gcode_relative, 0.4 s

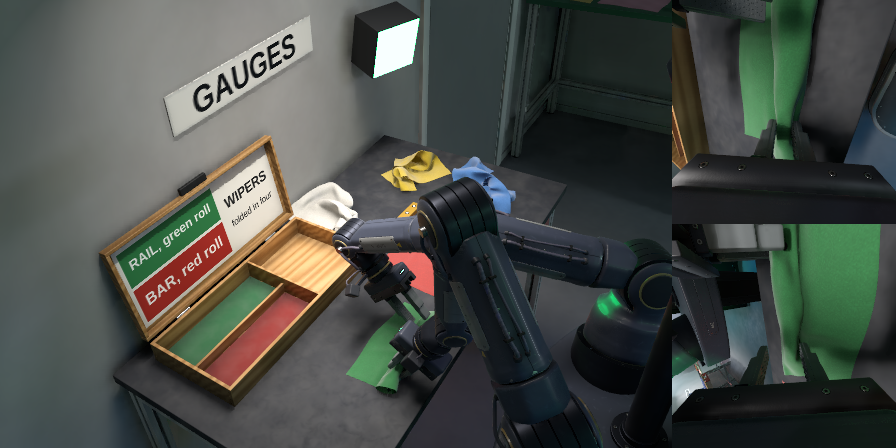R 453 -57 48, -71 -6 -70, 70 6 -71, 42. L 413 69 26, 50 6 -87, -86 -8 -50, 20. Base. Camera -66 760 1068, 53 -59 -62, -78 -63 -7

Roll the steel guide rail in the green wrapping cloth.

T1 G91 G1 X0.0 Y0.0 Z7.7 A1.0 B-10.6 C-0.2 S41.7
T2 G91 G1 X5.6 Y-0.6 Z-1.6 A-1.2 B10.5 C-0.2 S13.6
